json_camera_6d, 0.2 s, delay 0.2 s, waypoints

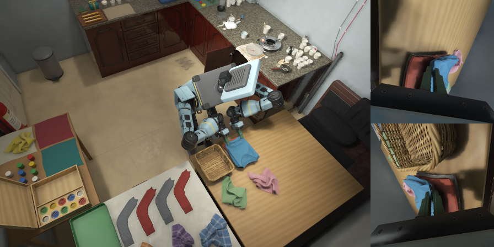R 312 148 1753, 40 89 22, -33 -9 94, 7. L 417 99 1786, 38 90 22, 37 7 -93, 7. Base. Camera 2361, 3 -56 -83
{"right": {"position": [0.312, 0.148, 1.753], "rotation": [-0.854, 0.453, -0.257, -0.330, -0.088, 0.940], "gripper": 0.007}, "left": {"position": [0.417, 0.099, 1.786], "rotation": [0.848, -0.431, 0.309, 0.373, 0.070, -0.925], "gripper": 0.007}, "base": [0.000, 0.000, 0.000]}

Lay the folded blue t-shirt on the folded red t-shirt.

{"right": {"position": [0.312, 0.148, 1.756], "rotation": [-0.854, 0.453, -0.255, -0.336, -0.107, 0.936], "gripper": 0.006}, "left": {"position": [0.415, 0.100, 1.791], "rotation": [0.848, -0.431, 0.309, 0.374, 0.071, -0.925], "gripper": 0.007}, "base": [0.000, 0.000, 0.000]}
